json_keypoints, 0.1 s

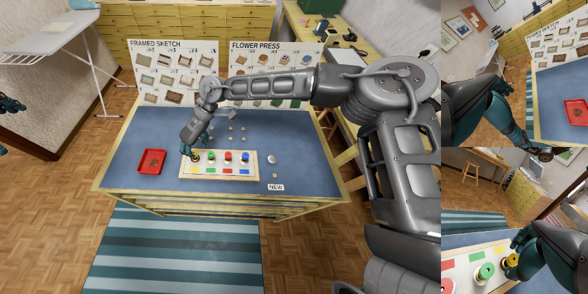R 512 -65 970, -1 -1 -100, -28 96 0, 38, tips 14 20 124, 24 73 125, 6 73 125, -10 41 65. L 561 272 1213, 0 0 -100, -100 0 0, 96, tips 15 12 123, 21 -106 124, 4 -106 125, -13 -107 122. Base. Head -24 58. Camera 223 -28 1431, 49 -22 -85, -41 -91 0
{"right": {"points": [512.5, -64.6, 1090.1, 519.6, -93.2, 970.2, 503.4, -37.3, 970.0], "thumb": [14.5, 20.1, 124.2], "index": [24.1, 73.3, 125.1], "middle": [6.4, 73.2, 124.9], "ring": [-9.9, 40.7, 65.4]}, "left": {"points": [560.6, 272.0, 1332.7, 502.5, 272.0, 1212.7, 618.5, 272.1, 1212.7], "thumb": [15.1, 12.0, 123.1], "index": [21.1, -105.7, 124.2], "middle": [4.0, -106.2, 125.3], "ring": [-12.5, -106.9, 121.5]}, "base": [0.0, 0.0, 0.000], "head": [-0.421, 1.010]}

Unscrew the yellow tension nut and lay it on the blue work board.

{"right": {"points": [518.5, -50.3, 1081.1, 526.2, -78.6, 961.1, 510.1, -22.7, 961.1], "thumb": [14.6, 20.2, 124.3], "index": [24.1, 73.4, 125.1], "ring": [-9.9, 39.7, 66.4]}, "left": {"points": [560.4, 272.0, 1332.6, 502.4, 271.8, 1212.7, 618.4, 271.9, 1212.6]}, "base": [-0.1, 0.1, 0.000]}
